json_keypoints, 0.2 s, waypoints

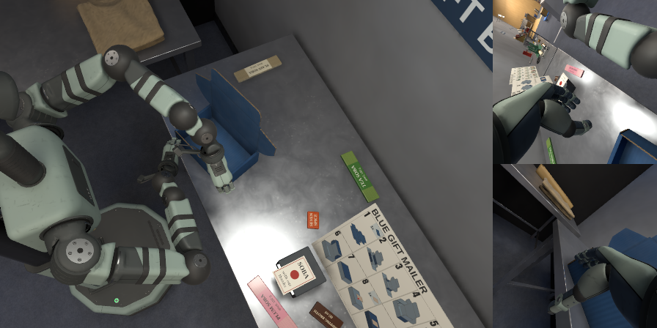R 385 98 835, 16 29 -94, 46 82 33, 81, tips 12 -11 103, 18 89 104, 3 90 105, -11 90 103. L 474 -133 1034, 13 12 -98, 2 99 13, 35, tips 13 -16 104, 18 -63 105, 3 -63 105, -10 -63 102. Base. Camera 338 -501 2097, 20 33 -92, 90 -43 4
{"right": {"points": [365.8, 62.2, 948.2, 361.5, 56.3, 818.3, 408.2, 138.7, 851.9], "thumb": [12.5, -10.6, 103.2], "index": [18.0, 89.0, 104.1], "middle": [3.3, 89.8, 105.2], "ring": [-10.5, 89.5, 102.5]}, "left": {"points": [457.9, -147.4, 1152.5, 474.2, -105.4, 1038.0, 472.9, -159.7, 1030.9], "thumb": [13.1, -15.8, 104.3], "index": [17.5, -63.1, 105.4], "middle": [3.2, -63.1, 105.5], "ring": [-10.2, -63.5, 101.9]}, "base": [0.0, 0.0, 0.000]}

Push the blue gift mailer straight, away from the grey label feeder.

{"right": {"points": [375.8, 85.1, 947.8, 371.4, 78.5, 817.9, 424.1, 157.5, 851.1], "thumb": [13.1, -10.7, 102.9], "index": [18.0, 88.8, 104.2], "middle": [3.3, 90.6, 105.9], "ring": [-10.5, 89.6, 101.9]}, "left": {"points": [457.9, -147.4, 1152.5, 474.2, -105.6, 1037.9, 472.9, -159.4, 1031.0], "thumb": [13.0, -15.7, 104.3], "index": [17.5, -62.4, 105.4], "middle": [3.3, -62.7, 104.7], "ring": [-10.2, -64.0, 102.3]}}
